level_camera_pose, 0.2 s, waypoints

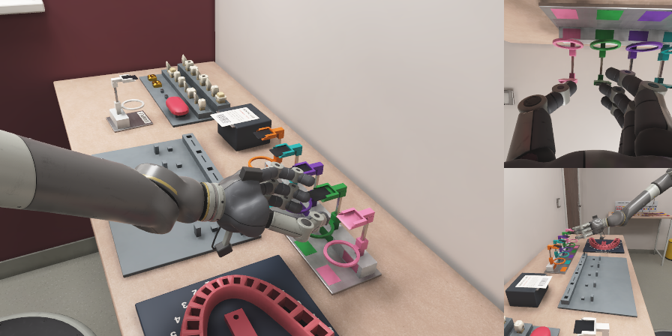R 118 461 570, 88 31 36, -38 0 92, 40, tips 0 -33 176, 30 39 178, 0 31 178, -30 38 178. Base. Camera 1463, 2 56 83, 100 -4 0
R530615393588531536462500592040t500500500i500500500m500500500r500500500 B500500500

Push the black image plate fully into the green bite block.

R532615394588531536462500593040t500499500
